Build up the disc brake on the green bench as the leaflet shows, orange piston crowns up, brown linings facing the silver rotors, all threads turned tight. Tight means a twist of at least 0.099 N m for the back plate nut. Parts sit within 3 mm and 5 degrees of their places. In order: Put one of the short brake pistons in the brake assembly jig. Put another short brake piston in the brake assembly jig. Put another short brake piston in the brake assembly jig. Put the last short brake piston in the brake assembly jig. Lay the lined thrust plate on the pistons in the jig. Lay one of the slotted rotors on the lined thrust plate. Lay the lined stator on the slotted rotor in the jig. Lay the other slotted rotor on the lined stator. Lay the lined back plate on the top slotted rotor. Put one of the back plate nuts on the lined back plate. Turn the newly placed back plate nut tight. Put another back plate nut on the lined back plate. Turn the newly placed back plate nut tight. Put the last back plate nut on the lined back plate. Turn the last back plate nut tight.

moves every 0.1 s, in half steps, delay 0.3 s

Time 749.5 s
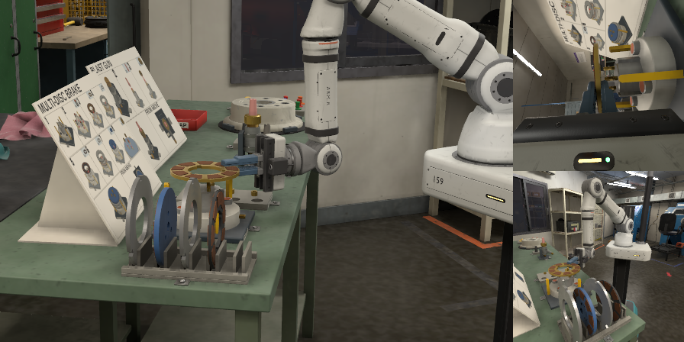C515 R482607663412499452500600499008e539515691

R500508500498500501500
R500508500
R502508499500500500500
R503510501
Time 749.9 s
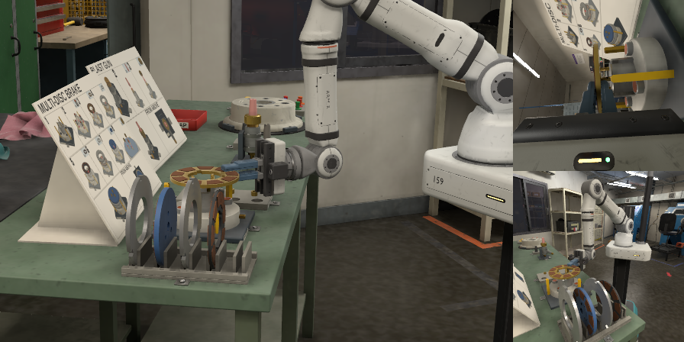C515 R482610663412500453501600500008e537516691

R501510502
R501510502498500501500
R500508500500500500500
R502508499
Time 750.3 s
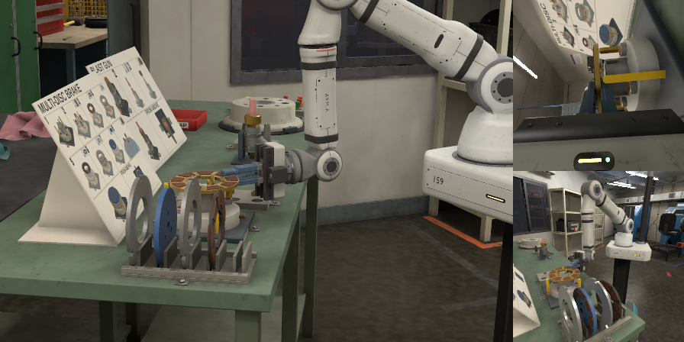C515 R482612663412502453502600501008e537518691

R502508499
R500510500498500501500
R500508500
R501506502500500500500
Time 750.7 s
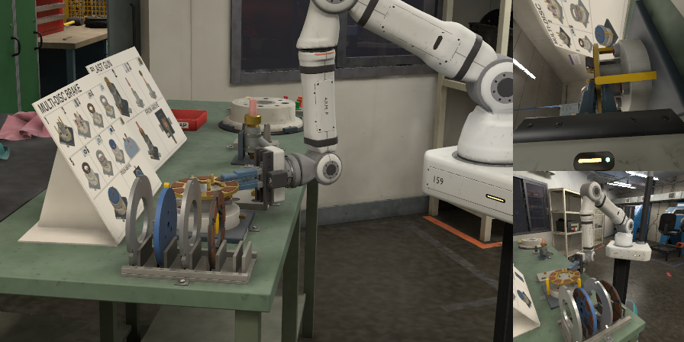C515 R482615663412504453503600501008e536520691

R501504502
R500502500
hold
hold
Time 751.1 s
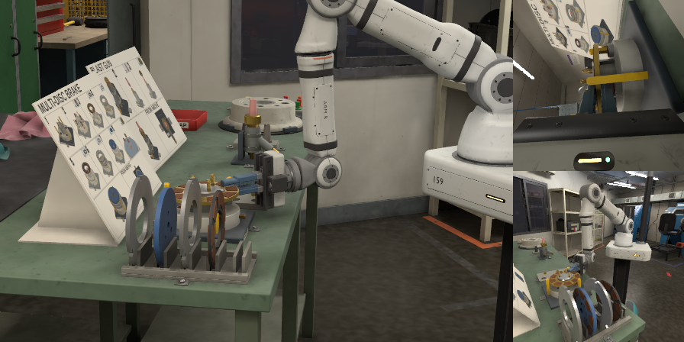C515 R482618663412505453505600502008e535521691

hold
R501498502500500500510
R501498502500500500506
hold
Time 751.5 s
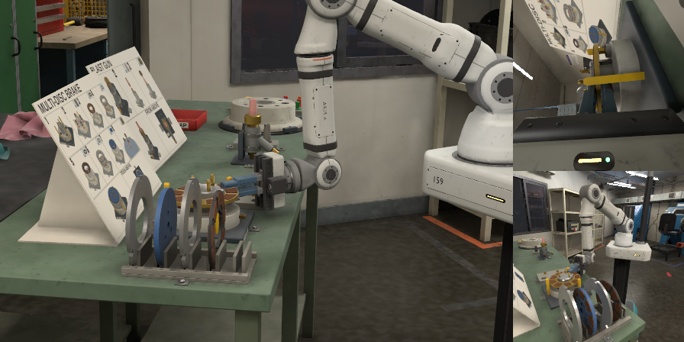C515 R482618663412505453505600502008e534522691

R502496499
hold
hold
hold
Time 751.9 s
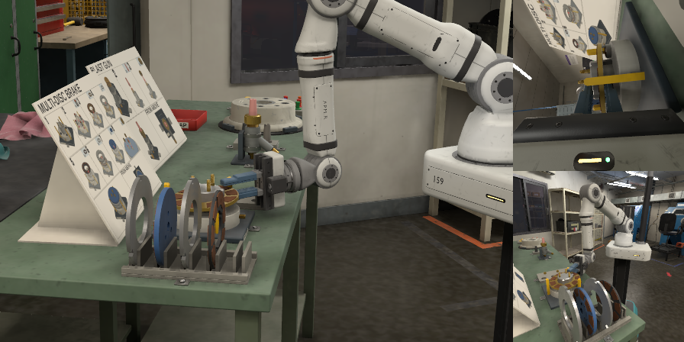C515 R482618663412506453505600503014e535521691

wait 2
R506498499
R512498497
R520498490
R525498488
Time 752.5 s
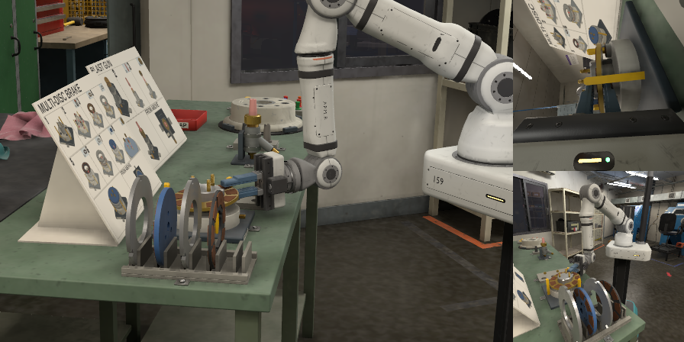C515 R482618663412506453505600502014e535522691

R530500488
R525502492
R523508497
R520510504
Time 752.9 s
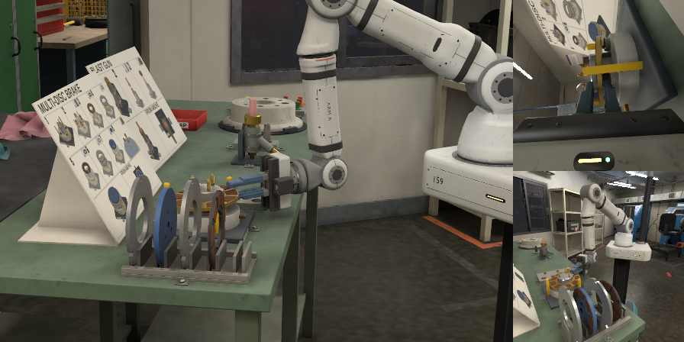C515 R485618661412506453505600502014e535522689

R521506510
R521496512
R517478507503496501500
R505460493509490505516
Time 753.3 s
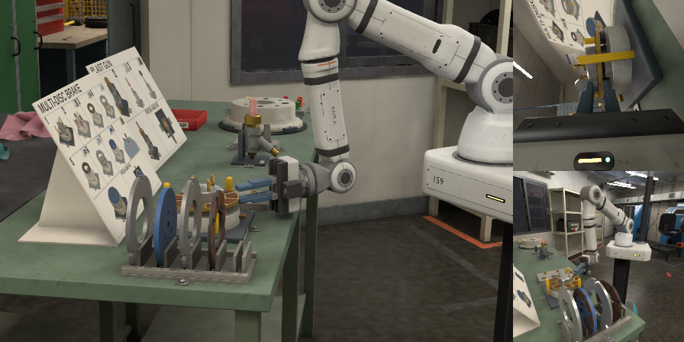C515 R489620661412506453505600502014e534524688

R493452472521478510500
R488452453536464514500
R480454432553448521500
R475456417564436526500
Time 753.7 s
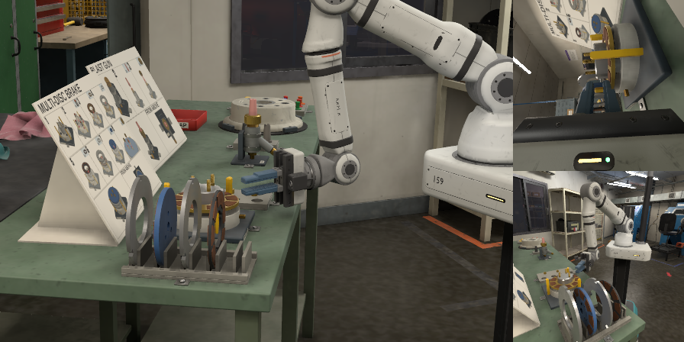C515 R492615661414506449503600506018e536520691

R473462409570428530500
R474464410575426530500
R474464415575426530500
R473464418575428530500
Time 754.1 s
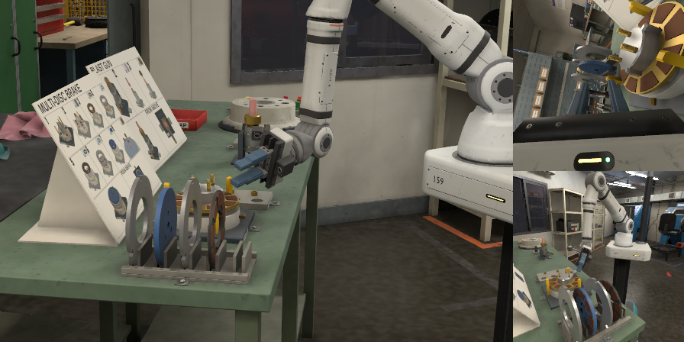C515 R487606646436518425479589539030e544506691

R471466423572430529500
R471468427570432528500
R471468432567434527500
R470468434567436527500
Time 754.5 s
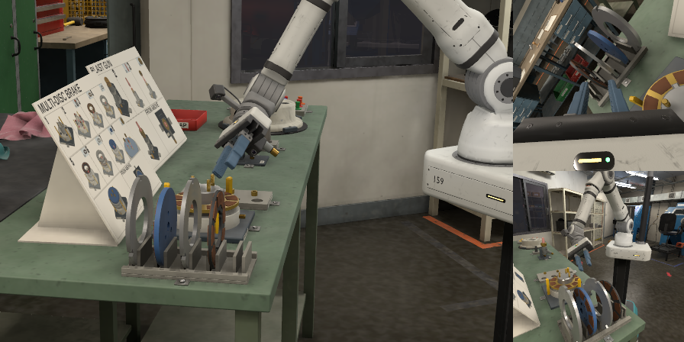C515 R482599629471551419437554556030e554496685

R471474441562440525500
R473480449555448522500
R480492463541462515500
R488504475525478510500
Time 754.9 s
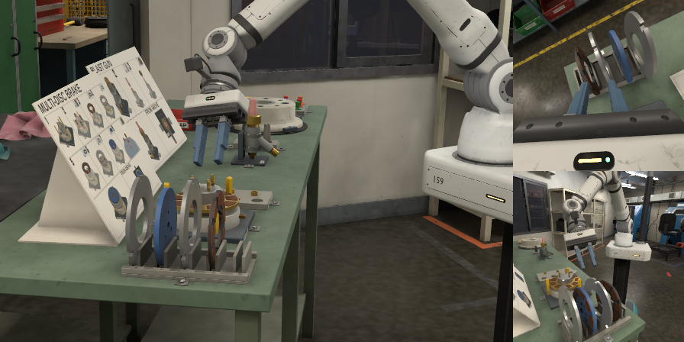C515 R476592614492581442408516536030e557495674

R496514487511490504500
R498512492503496501500
R501510497
hold
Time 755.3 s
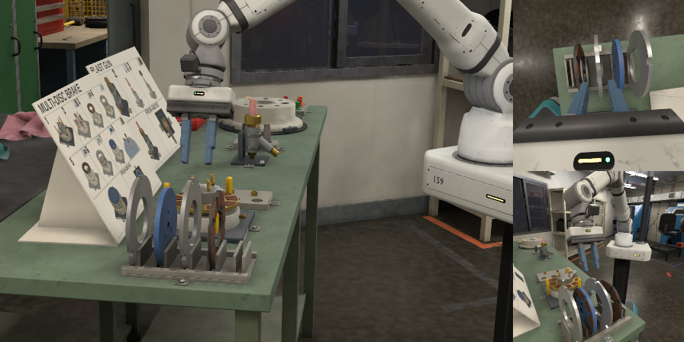C515 R472591607495592462401500515030e555501664

hold
hold
hold
hold
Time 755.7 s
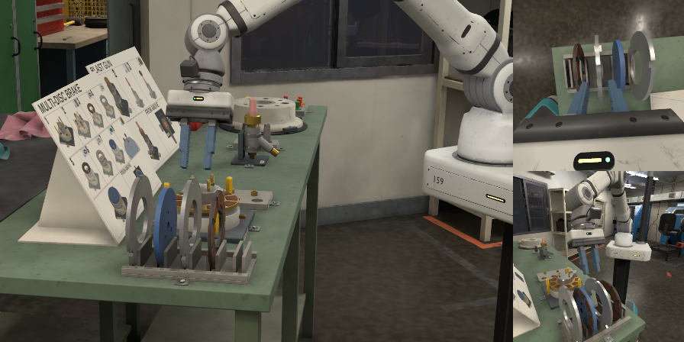C515 R472593606495593463401500514030e554502663

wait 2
R499506498
R498512496
R496520493502500499500
R495526489
R496532487
R497534486
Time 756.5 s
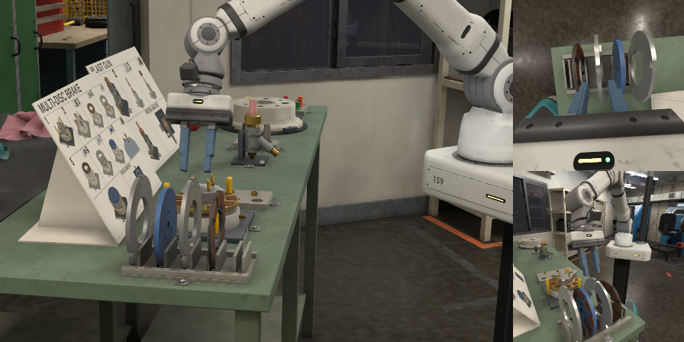C515 R472595606495593463401500514030e553503663

R501528488
R501520493
R500510496
hold
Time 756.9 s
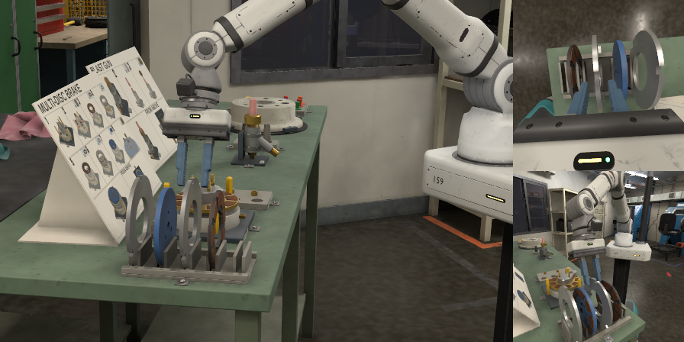C515 R471601603495593463401501514030e551507660

hold
R501498502500500500470
hold
hold
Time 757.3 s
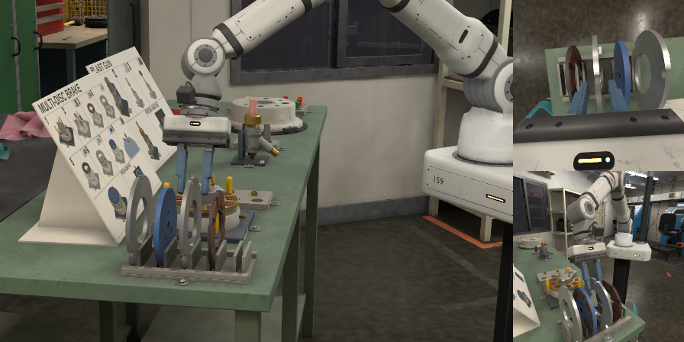C515 R471603602495593463401500514030e550508659

R500500500
hold
hold
hold
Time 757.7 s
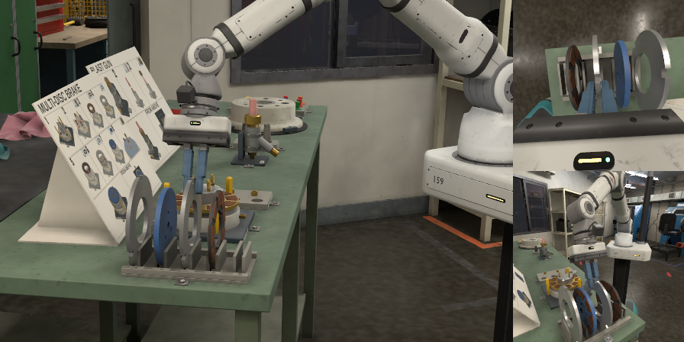C515 R471603603495593463401501514007e550508659

hold
R500486500
R501468502
R501440511
R504416527
R508400552498502501500
R512400570496504497500
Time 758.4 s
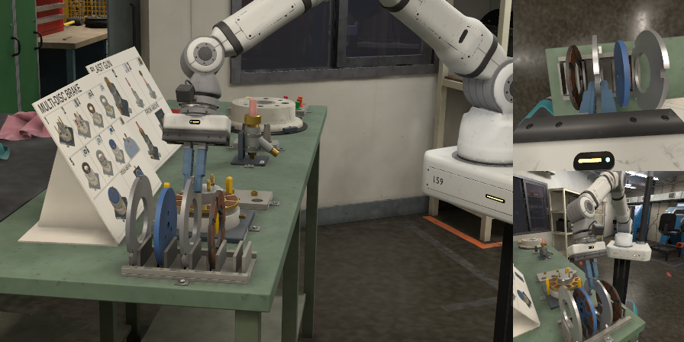C515 R471602603496593464401501514007e551507660

R516414577496512491500
R517436576495524485500
R518466569491538473500
R519490562487550464500
